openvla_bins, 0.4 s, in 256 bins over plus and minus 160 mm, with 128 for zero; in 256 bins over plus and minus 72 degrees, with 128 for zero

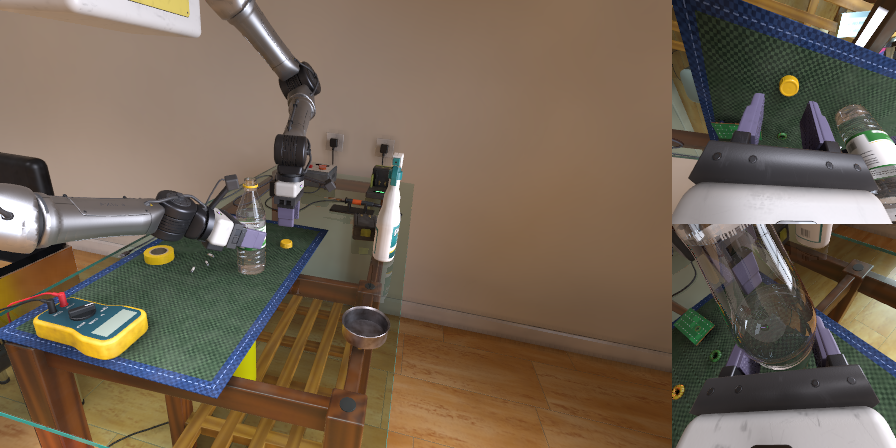R -187 21 767, 69 21 69, 60 35 -72, 59. L -122 -17 900, -8 92 38, -13 37 -92, 46. Base. Camera 421, 8 -92 -38

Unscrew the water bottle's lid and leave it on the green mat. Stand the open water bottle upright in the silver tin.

128 128 128 128 128 128 145 139 83 126 128 129 128 126 128 128 128
